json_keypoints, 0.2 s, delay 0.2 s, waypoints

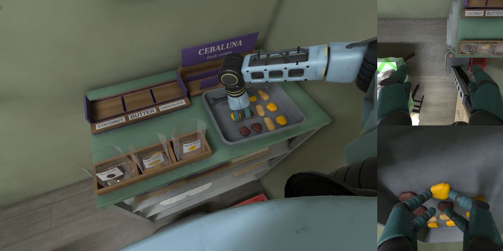R 418 -343 886, -10 -34 -93, 96 -29 0, 28, tips 18 -21 131, 19 23 131, -19 16 130, -19 -16 130. L 329 320 1220, 0 0 -100, 0 -100 0, 112, tips 19 66 131, 19 -66 131, -19 -66 131, -19 66 131. Base. Head -20 57. Camera 118 -23 1415, 51 -19 -84, -34 -94 0
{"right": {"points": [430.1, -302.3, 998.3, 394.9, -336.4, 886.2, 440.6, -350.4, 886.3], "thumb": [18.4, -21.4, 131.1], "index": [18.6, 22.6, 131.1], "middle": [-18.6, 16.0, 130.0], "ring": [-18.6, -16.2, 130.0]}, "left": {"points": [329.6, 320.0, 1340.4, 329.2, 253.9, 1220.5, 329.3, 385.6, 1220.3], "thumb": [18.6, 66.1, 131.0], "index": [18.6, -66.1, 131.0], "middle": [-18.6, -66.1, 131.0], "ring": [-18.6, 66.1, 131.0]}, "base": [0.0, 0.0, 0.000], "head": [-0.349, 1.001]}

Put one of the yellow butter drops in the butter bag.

{"right": {"points": [430.9, -303.0, 1006.6, 402.8, -339.5, 894.6, 434.4, -349.2, 894.7], "thumb": [18.3, -17.9, 130.5], "index": [18.6, 17.2, 129.7], "middle": [-18.6, 16.0, 130.3], "ring": [-18.6, -16.2, 130.3]}, "left": {"points": [329.5, 319.2, 1340.7, 329.3, 253.3, 1220.8, 329.4, 385.0, 1220.7]}, "base": [0.3, -0.1, 0.000], "head": [-0.342, 0.996]}
